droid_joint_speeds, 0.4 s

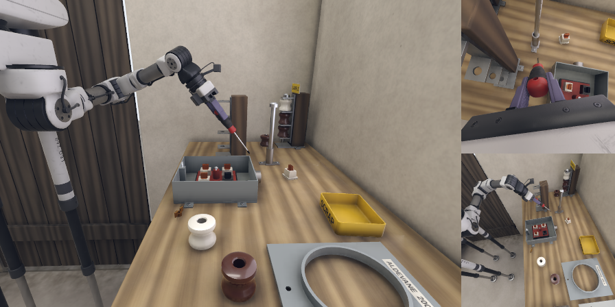R joints -90 92 69 126 100 79 -62, 694 188 192, 59 6 -80, 36 -91 19, 31. Torso joints 609. Base. Camera 706 -598 330, 2 94 -33, 100 -2 1

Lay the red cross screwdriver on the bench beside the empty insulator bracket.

[-0.28, -0.28, 0.37, 0.20, 0.57, -0.42, 0.70, 0.75, 0.000, 0.000, 0.000, 0.000]
